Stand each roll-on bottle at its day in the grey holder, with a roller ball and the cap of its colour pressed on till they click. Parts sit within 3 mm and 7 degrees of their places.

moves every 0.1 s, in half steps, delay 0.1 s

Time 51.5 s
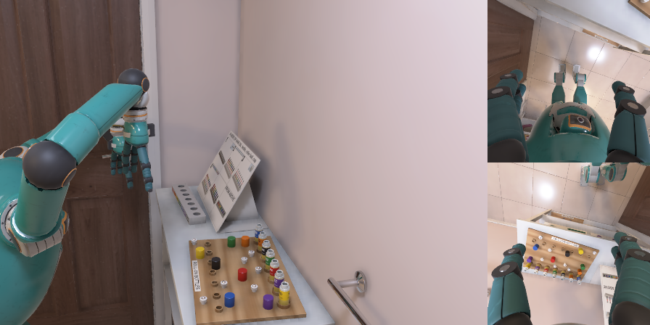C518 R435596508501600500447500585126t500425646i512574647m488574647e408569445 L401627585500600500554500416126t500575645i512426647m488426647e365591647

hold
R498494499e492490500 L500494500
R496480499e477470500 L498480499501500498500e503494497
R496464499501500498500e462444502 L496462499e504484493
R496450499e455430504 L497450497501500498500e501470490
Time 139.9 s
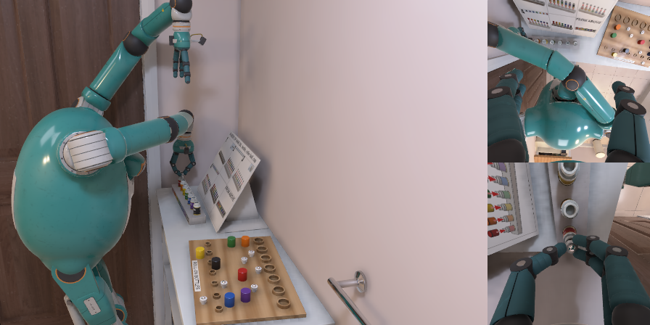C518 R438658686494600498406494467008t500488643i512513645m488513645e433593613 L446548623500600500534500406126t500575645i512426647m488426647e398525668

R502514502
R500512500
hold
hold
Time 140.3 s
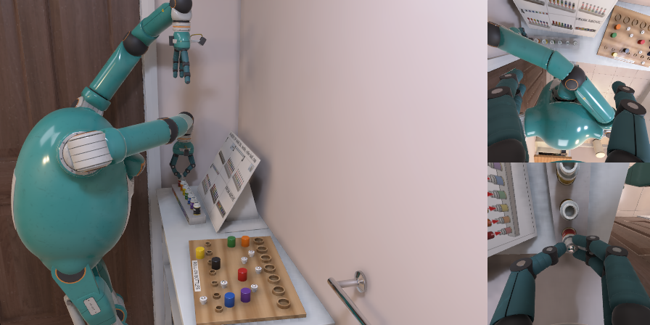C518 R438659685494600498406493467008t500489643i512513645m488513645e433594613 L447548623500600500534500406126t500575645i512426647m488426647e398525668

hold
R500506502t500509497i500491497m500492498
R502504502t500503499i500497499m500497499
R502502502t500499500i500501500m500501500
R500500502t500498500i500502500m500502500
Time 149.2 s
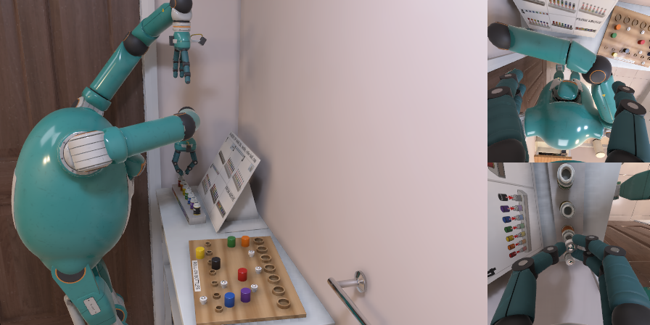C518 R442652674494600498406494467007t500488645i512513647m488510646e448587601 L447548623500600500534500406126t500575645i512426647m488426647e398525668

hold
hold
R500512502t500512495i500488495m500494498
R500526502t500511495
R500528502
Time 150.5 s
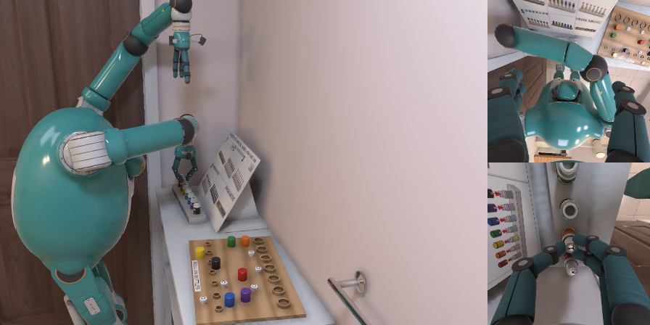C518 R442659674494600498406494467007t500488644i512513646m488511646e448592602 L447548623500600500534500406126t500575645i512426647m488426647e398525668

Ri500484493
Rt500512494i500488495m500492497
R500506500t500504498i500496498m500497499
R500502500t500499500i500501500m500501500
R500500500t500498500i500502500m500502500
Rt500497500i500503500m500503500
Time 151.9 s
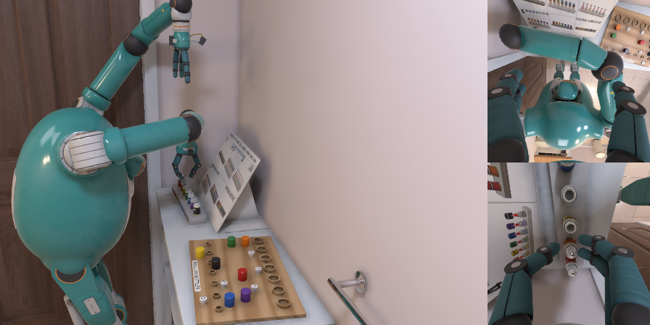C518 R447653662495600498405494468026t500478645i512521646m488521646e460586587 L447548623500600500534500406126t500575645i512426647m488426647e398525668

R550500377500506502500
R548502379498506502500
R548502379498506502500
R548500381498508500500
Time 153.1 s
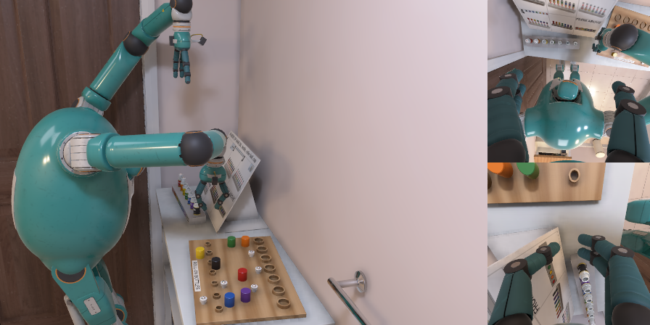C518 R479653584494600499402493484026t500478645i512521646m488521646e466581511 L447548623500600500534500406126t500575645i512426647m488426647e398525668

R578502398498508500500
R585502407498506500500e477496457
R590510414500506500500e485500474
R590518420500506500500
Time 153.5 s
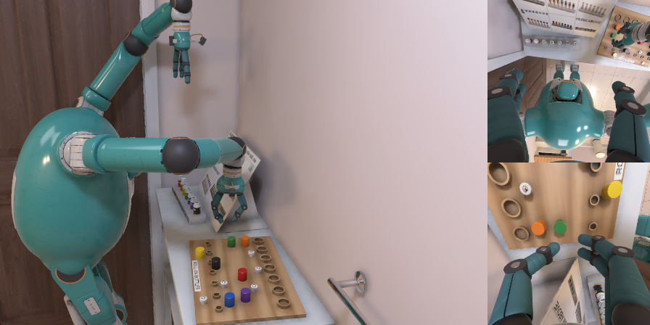C518 R493653565493600499401493488026t500478645i512521646m488521646e462581502 L447548623500600500534500406126t500575645i512426647m488426647e398525668

R576532432
R554546450498504498500
R529542473
R511530491
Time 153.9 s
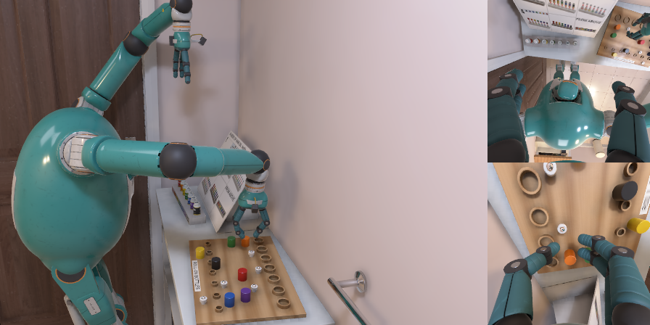C518 R509659550493600500401493492026t500478645i512521646m488521646e461584500 L447548623500600500534500406126t500575645i512426647m488426647e398525668

R502516500
R500506500500500500500
hold
hold
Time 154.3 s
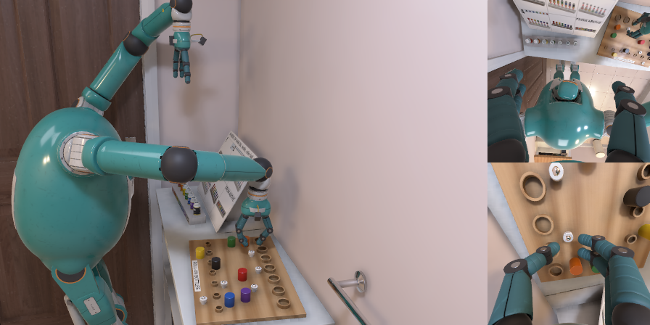C518 R510663548494600499400494492026t500478645i512521646m488521646e462586500 L447548623500600500534500406126t500575645i512426647m488426647e398525668

R502512500
R502524498
R502532498
R502532498t500503500i500497500m500497500
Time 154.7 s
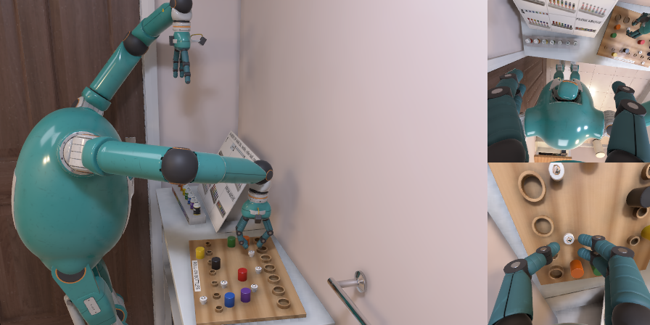C518 R511666548494600499401494492026t500478645i512521646m488521646e462587501 L447548623500600500534500406126t500575645i512426647m488426647e398525668

R500526498t500504499
R500518500t500502500
R500508500t500505499i500497499m500497499
Rt500511496i500492497m500492497
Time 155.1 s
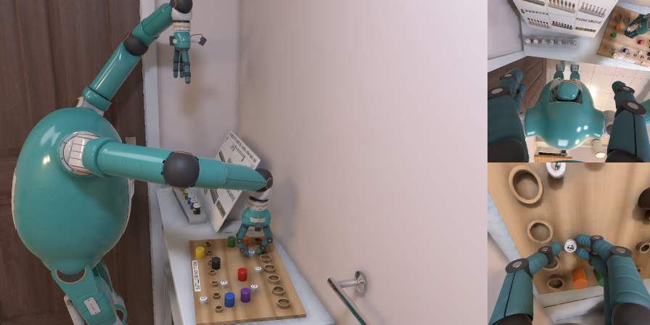C518 R511672548494600499400494492021t500481645i512519646m488518646e463590501 L447548623500600500534500406126t500575645i512426647m488426647e398525668

R500500500t500502500i500498500m500498500
Rt500500502i500499502m500499502
Rt500499501i500501501m500500501
Rt500509497i500493498m500493498
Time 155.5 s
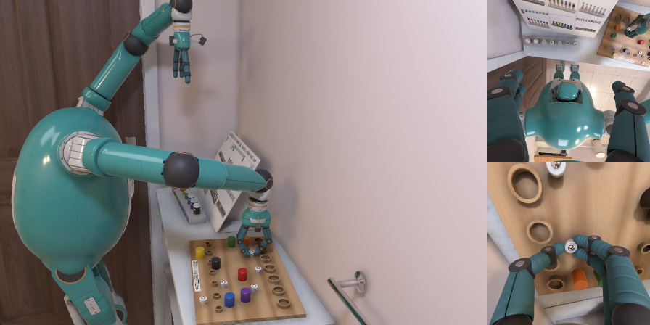C518 R511672548494600499400494492014t500485645i512516646m488516647e463590501 L447548623500600500534500406126t500575645i512426647m488426647e398525668

Rt500517493i500486495m500486495
Rt500517493i500486495m500486495
Rt500516493m500486495
hold
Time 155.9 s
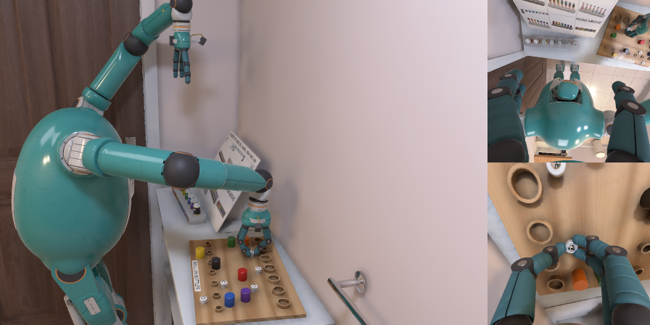C518 R511672548494600499400494492008t500488644i512513646m488514646e463590501 L447548623500600500534500406126t500575645i512426647m488426647e398525668

Rm500486494
hold
R500498500
R500480500
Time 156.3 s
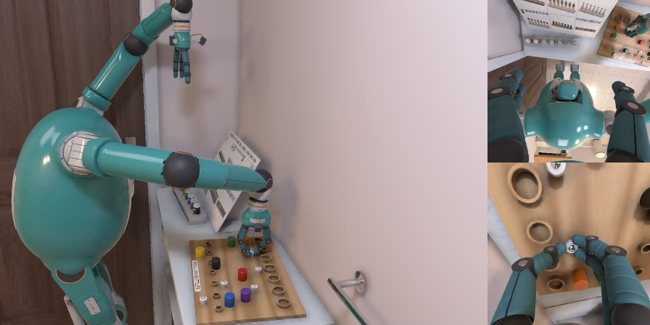C518 R511672548494600499400494492007t500489644i512512646m488513646e463590501 L447548623500600500534500406126t500575645i512426647m488426647e398525668

R498454502
R484422514500498500500
R464404532500496500500
R439418555500496500500
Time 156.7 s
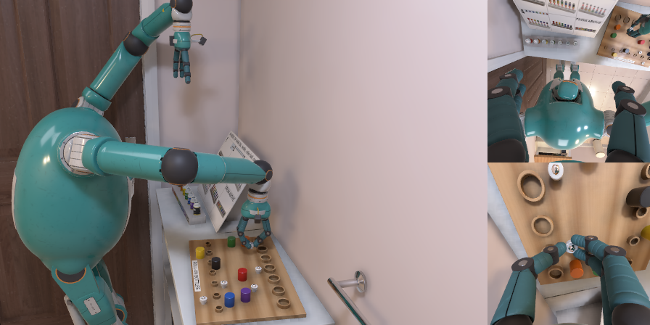C518 R509660550494600499401494491007t500489644i512511645m488513646e461583499 L447548623500600500534500406126t500575645i512426647m488426647e398525668

R417448575500494502500e501468510
R405478588500494502500e511478523
R407492594500492500500
R412500601500492502500
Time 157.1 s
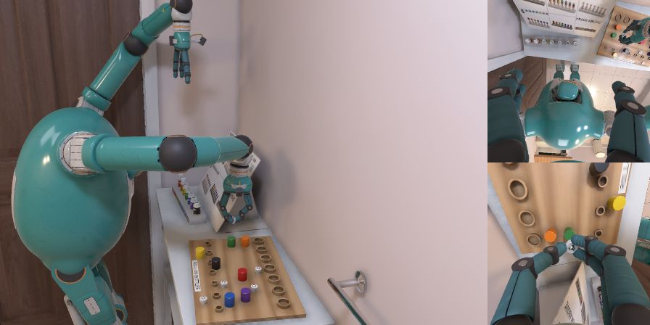C518 R491650567494600499401494487007t500489644i512511645m488513646e463579504 L447548623500600500534500406126t500575645i512426647m488426647e398525668

R423498608500492502500
R432500615500492502500
R442500620500492500500
R448500623500492500500e527502616
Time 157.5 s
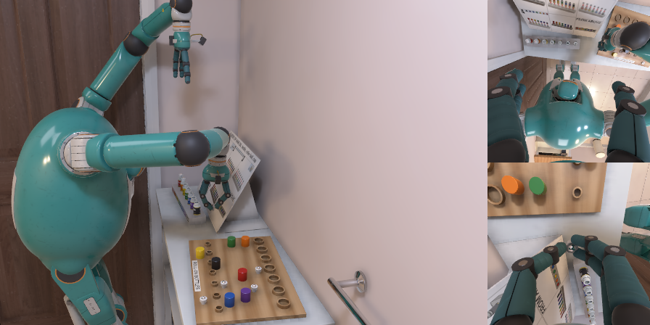C518 R475650591494600498402494481007t500489644i512511645m488514646e471580523 L447548623500600500534500406126t500575645i512426647m488426647e398525668

R450500623502492500500e518500621
R450500623502492500500
R448502623500492502500i500491497m500485494
R449498625500492500500
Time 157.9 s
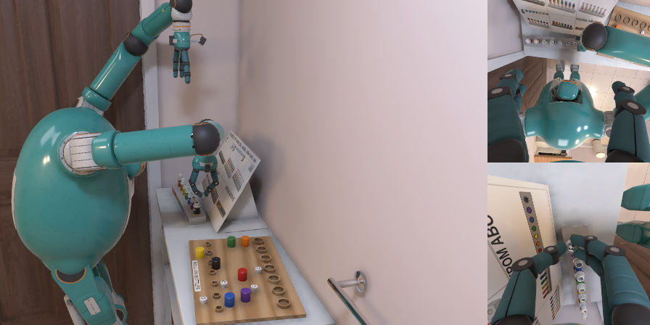C518 R466650615494600498403494476006t500489644i512511645m488514646e473580543 L447548623500600500534500406126t500575645i512426647m488426647e398525668

R449500625502492500500
R450500623502492500500
R452500621502494498500
R455504608502494498500
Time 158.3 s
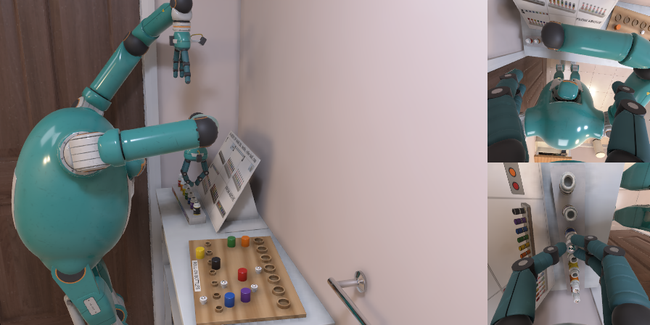C518 R455650642493600497405493470006t500489644i512511646m488514646e468583570 L447548623500600500534500406126t500575645i512426647m488426647e398525668

R464506588
R477508560502498500500
R488510535
R496508514
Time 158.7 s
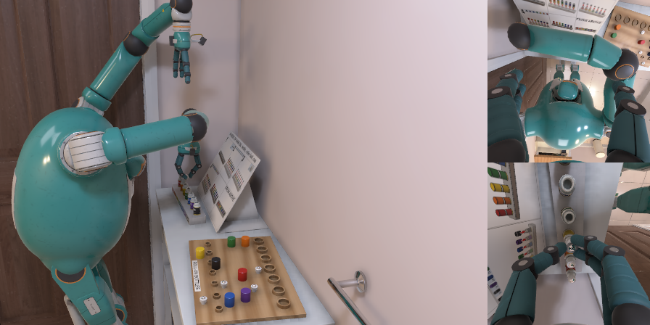C518 R447651662494600497406493467006t500489644i512511646m488514646e458585591 L447548623500600500534500406126t500575645i512426647m488426647e398525668

hold
R500500500
hold
R500502500t500510496i500495498m500489496
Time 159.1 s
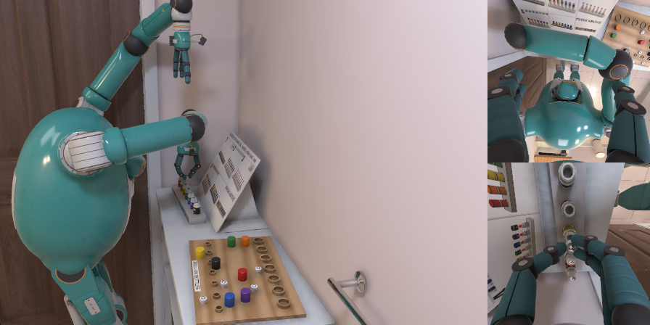C518 R446652663494600498406493467007t500489644i512511646m488514646e458586591 L447548623500600500534500406126t500575645i512426647m488426647e398525668

R500512498
R500524498
R500526500
R500522500
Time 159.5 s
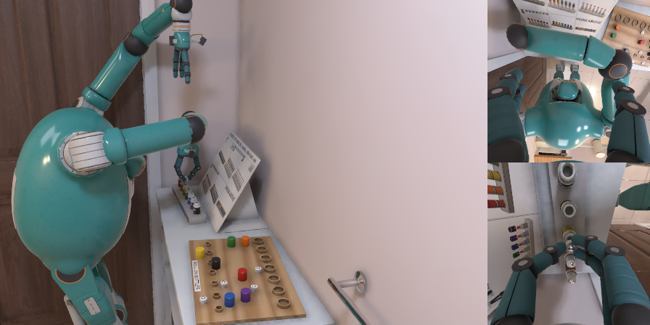C518 R446655663494600498406493467008t500488645i512512646m488514646e458588591 L447548623500600500534500406126t500575645i512426647m488426647e398525668

R500520500
R500518500
R500514500
R500512500t500511495i500493497
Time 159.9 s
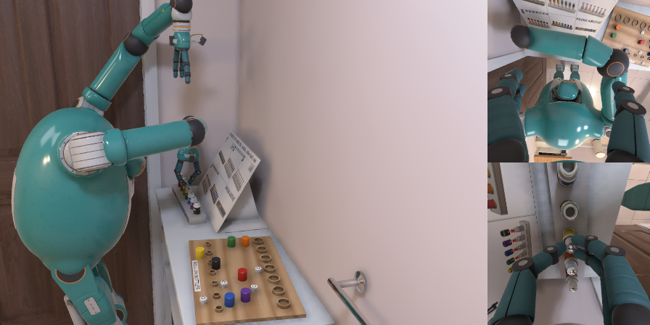C518 R446659663494600498406494467008t500488645i512512646m488514646e458589591 L447548623500600500534500406126t500575645i512426647m488426647e398525668

R500512500t500513494i500492497m500487495
Rt500515493i500491496m500486494
Rt500515492i500490496m500485493
Rm500485494
